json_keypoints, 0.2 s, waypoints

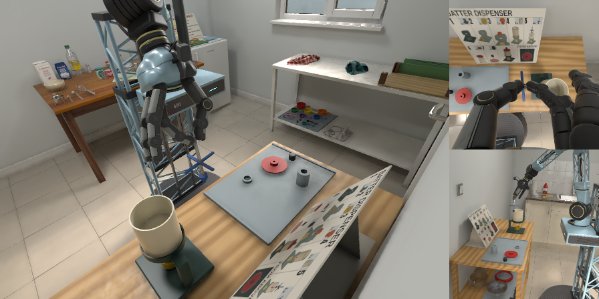R 585 -288 1162, 49 -6 -87, -12 -99 0, 2, tips 0 -12 176, 30 95 176, 0 13 178, -30 94 176. Camera 935 -530 1418, -59 55 -59, 72 69 -7
{"arm": {"points": [526.1, -281.6, 1265.7, 586.6, -277.1, 1161.5, 583.9, -299.3, 1161.5], "thumb": [0.0, -12.4, 175.5], "index": [30.3, 95.4, 175.8], "middle": [0.0, 13.2, 177.8], "ring": [-30.3, 94.4, 176.1]}}

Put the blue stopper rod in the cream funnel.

{"arm": {"points": [496.4, -380.7, 1296.2, 556.0, -376.7, 1191.6, 553.5, -396.5, 1191.4], "thumb": [0.0, -4.7, 171.3], "middle": [0.0, -0.6, 171.4], "ring": [-30.3, 94.1, 176.8]}}
